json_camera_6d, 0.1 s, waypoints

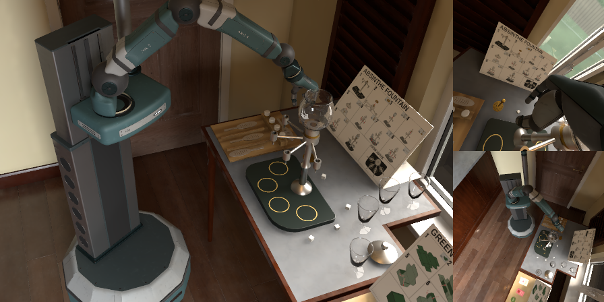R 267 -168 1854, -13 68 72, 99 9 9, 19, tips 15 23 124, 15 71 125, 6 43 74. Base. Camera 1415, 4 -74 -67
{"arm": {"position": [0.267, -0.168, 1.854], "rotation": [0.000, -0.726, 0.688, 0.992, 0.088, 0.094], "gripper": 0.019, "thumb": [0.015, 0.023, 0.124], "index": [0.015, 0.071, 0.125], "middle": [0.006, 0.043, 0.074]}, "base": [0.000, 0.000, 0.000]}

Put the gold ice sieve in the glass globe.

{"arm": {"position": [0.332, -0.083, 1.986], "rotation": [-0.365, -0.526, 0.768, 0.931, -0.218, 0.293], "gripper": 0.020, "thumb": [0.015, 0.022, 0.124], "index": [0.015, 0.071, 0.125], "middle": [0.006, 0.043, 0.074]}, "base": [-0.001, 0.000, -0.001]}
